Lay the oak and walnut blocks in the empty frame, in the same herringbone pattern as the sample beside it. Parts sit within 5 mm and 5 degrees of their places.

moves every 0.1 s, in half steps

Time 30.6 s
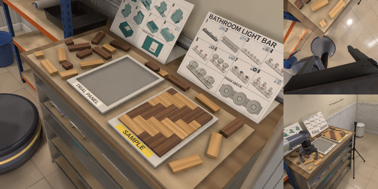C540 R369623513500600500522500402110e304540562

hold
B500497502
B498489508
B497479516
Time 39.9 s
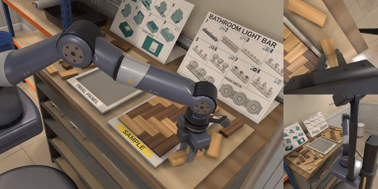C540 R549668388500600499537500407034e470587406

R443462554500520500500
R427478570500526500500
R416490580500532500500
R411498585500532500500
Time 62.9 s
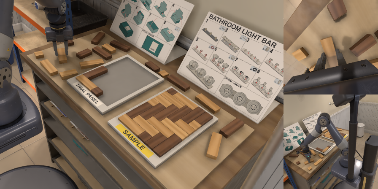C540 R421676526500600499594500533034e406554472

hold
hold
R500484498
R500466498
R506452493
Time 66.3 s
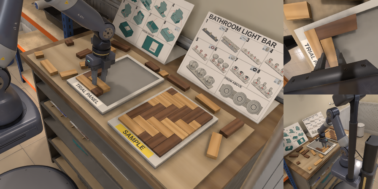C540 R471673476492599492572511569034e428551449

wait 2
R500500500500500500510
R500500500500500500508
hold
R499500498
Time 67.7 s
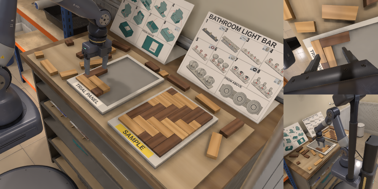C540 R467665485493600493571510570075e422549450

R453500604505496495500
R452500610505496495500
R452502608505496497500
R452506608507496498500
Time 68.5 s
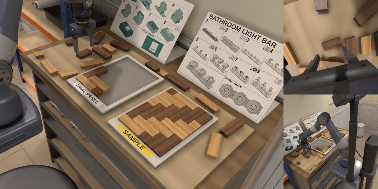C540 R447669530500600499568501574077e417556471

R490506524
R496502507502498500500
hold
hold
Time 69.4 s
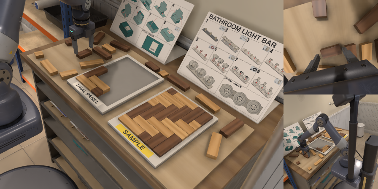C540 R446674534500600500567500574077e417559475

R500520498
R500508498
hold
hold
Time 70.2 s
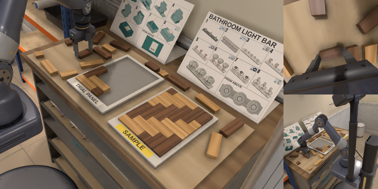C540 R446677533500600500568500574069e418560477

R500498498500500500490
R499498498500500500490
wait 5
R500484498
R501466496
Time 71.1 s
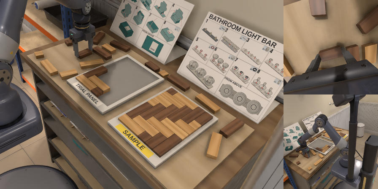C540 R446676533500600499568501574069e418560476

R505452489
R510448478
R522454452
R536464424500502500500
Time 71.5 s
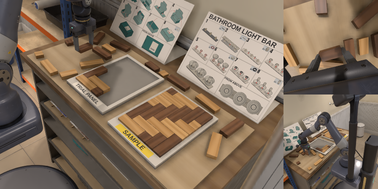C540 R448666529500600500568500574069e416555469

R548478401
R553492390500504500500
R556500384
R557500382499502498500
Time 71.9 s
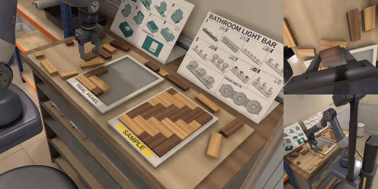C540 R459664506499600500569500572069e418549456

R557498382499502498500
R555500382498504500500
R557506382
R556512384500502500500
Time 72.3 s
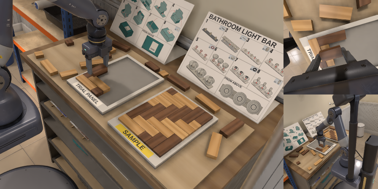C540 R471664481500600500571500571069e420547445

R552514393
R543516410499502498500
R531514434
R520510460498502500500
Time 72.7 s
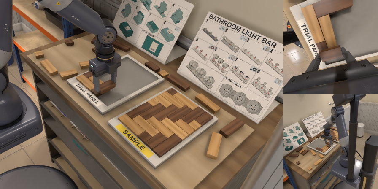C540 R480667462500600501572500570069e425547439

R511506482
R504502493
hold
hold
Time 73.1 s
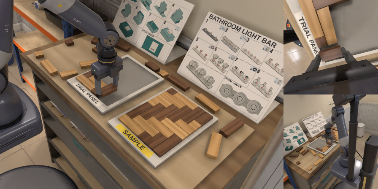C540 R481668459500600500572500569069e426547438

R498510501
R495520503
R493524502
R495520503
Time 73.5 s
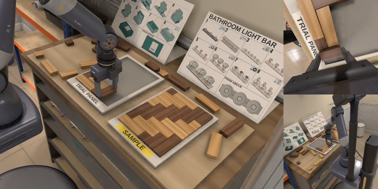C540 R481671459500600500572500569069e428548439

R496518501
R494514499
R497508497
hold
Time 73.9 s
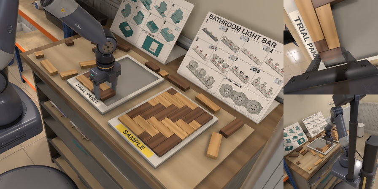C540 R480675459500600500572500569069e430549440

hold
hold
R498498500500500500510
R498498500500500500508
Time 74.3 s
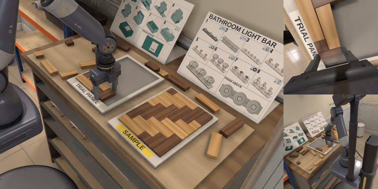C540 R480675460500600500572500569079e430549440

hold
hold
R500492500
R500476500
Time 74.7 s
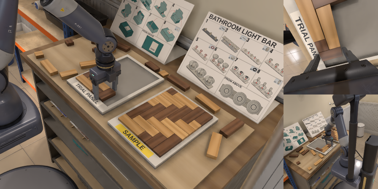C540 R480673460500600500572500569077e429549440

R496462501500500500465
R488456505
R472462520500502500500
R449480539500504500500
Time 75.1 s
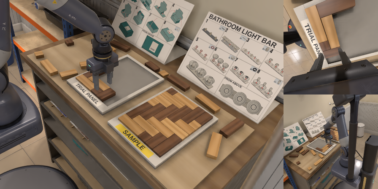C540 R476665463500600500573500568046e422546438

R426496556500506500500
R413500567500506500500
R403500573500508500500
R401500574500508500500
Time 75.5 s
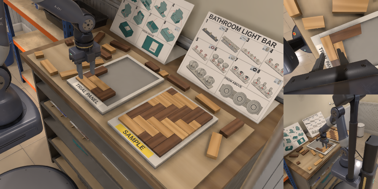C540 R456665478501600499576500564042e413544441

R403500574502508500500
R401500574501506502500
R400500576501506502500
R401500574501508502500
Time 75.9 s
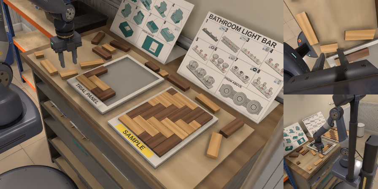C540 R435665494501600499580500561042e406543445

R401500574502508500500
R400500576502508500500
R402502576501508502500
R402504576501508502500
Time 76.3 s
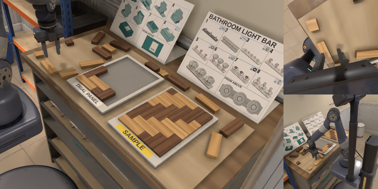C540 R414666510501600499583500555042e400544452

R406510571500506502500
R414514565500506502500
R435516552502506500500
R456512534
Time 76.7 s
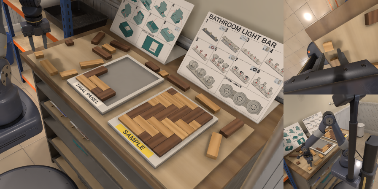C540 R399668522501600499585500552042e395548463

R476508521
hold
R500500502
R500498498
hold
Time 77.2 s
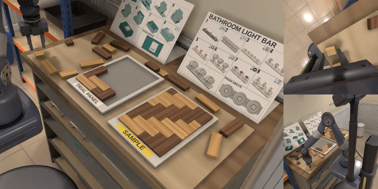C540 R395670525501600499586500552042e394549465

R501510496
R503532497500502502500
R503540497
R502530499
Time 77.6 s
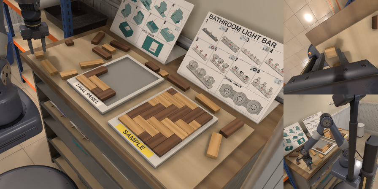C540 R396674524500600499586500551042e394551469

R500516498
hold
R501500496
R501498496502500500460
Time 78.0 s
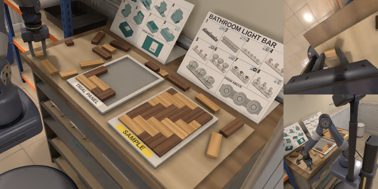C540 R396677524500600499586501551042e394552471

R500498498502500500460
R500498498500500500460
R500498498500500500465
hold
hold
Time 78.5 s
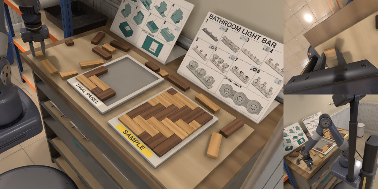C540 R395677524500600499586500551034e394552470

hold
hold
R502484499
R502468499
R509454496500502500500
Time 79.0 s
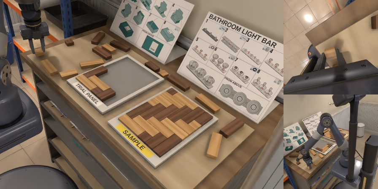C540 R396673524500600500586500551034e394551468

R520450495500508500500
R544454488500520500500
R570464485500532500500
R592480480500542500500
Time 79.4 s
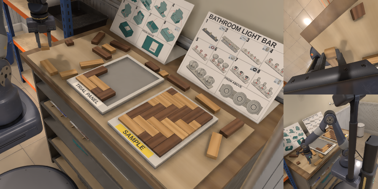C540 R407664522500600500594501535034e397547461

R607494476500548500500
R614500475500552500500
R614500475499552498500
R612498475499552498500
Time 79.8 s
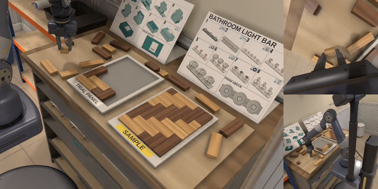C540 R431664517499600499600501497034e406547459

R612500475500550498500
R611500476500550498500
R611500476499550498500
R612506475498552500500
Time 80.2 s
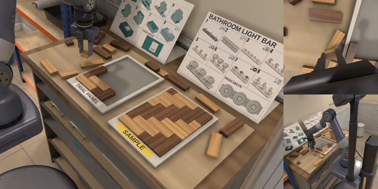C540 R456664512500600499592500460034e416550459

R610512474500552500500
R600514478500546498500
R587516481500540498500
R562514485500528498500
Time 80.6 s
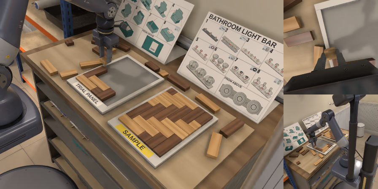C540 R476668507499600499573500432034e427555460

R540510489500518498500
R517504496500508498500
hold
R499498498500500500500
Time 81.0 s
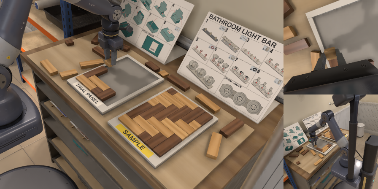C540 R480669506500600500570500428034e431556461

hold
R499500498
R496508499
R492518498
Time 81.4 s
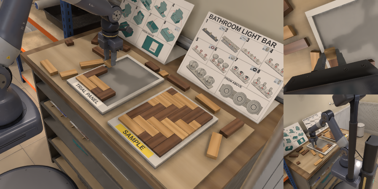C540 R479670506500600499570500428034e431557461

R492522498
R493520496
R494518499
R496514499
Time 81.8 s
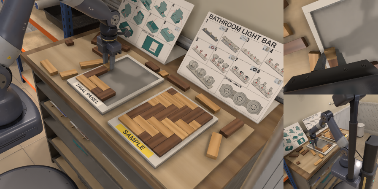C540 R478674506500600499570500428034e432558462

R496508499
hold
R499498498500500502500
hold
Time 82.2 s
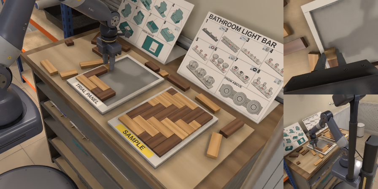C540 R478675506499600499570500428034e432558463

hold
R499498498500500500510
R499498498500500500509
hold
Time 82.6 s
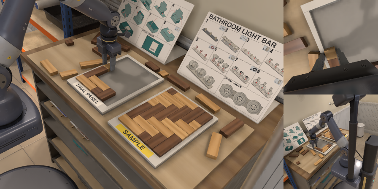C540 R478675506499600499570500428043e432558463

hold
R498496500
R498484500
R500468500
R499458506
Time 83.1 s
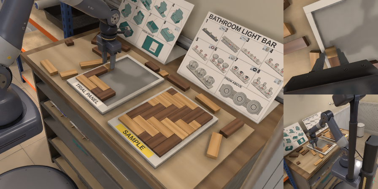C540 R478672506499600499570500428043e431557462

R494458515500496500500
R486472540500490500500
R478490563500484500500
R473500584500480500500
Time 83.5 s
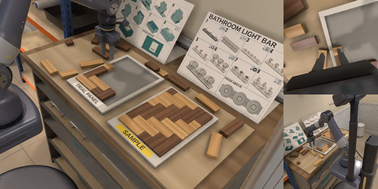C540 R475666515499600499574500433043e428557464

R470498595500478500500
R468498601500476500500
R468500601500476500500
R468500601502476500500
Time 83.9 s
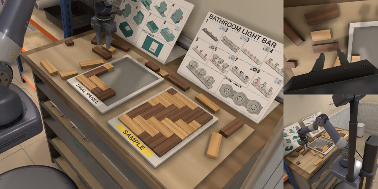C540 R468666536500600498585499447043e427564476

R468500601502476500500
R469498599502476500500
R469500599500478498500
R471506590500480498500
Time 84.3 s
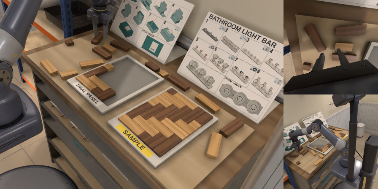C540 R462666559500600498593499463043e426575489

R474514578502482500500
R484514554502486500500
R490508532502490500500
R494502515
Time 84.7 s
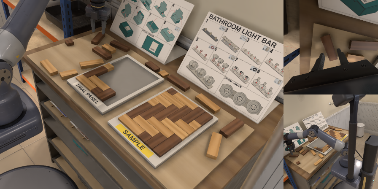C540 R458669572500600499596500473043e425585498

hold
hold
hold
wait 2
R501496496
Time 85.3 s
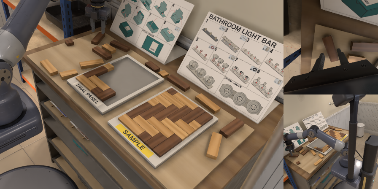C540 R457670573500600499596500473043e425586498

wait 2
R501498496
hold
R500502498
R500522498
